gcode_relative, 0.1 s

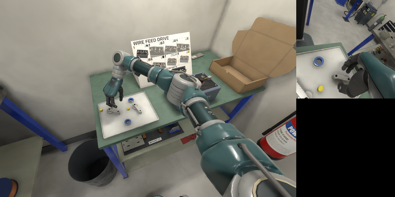R 587 -33 940, -1 -1 -100, -60 80 0, 34, tips 15 22 125, 24 71 125, 6 71 125, -10 40 66, -21 40 59. Camera 129 -31 1441, 63 -24 -74, -36 -93 0

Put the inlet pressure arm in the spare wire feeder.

G91 G1 X1.1 Y7.7 Z-11.2 A0.2 B0.3 C3.3 S33.9
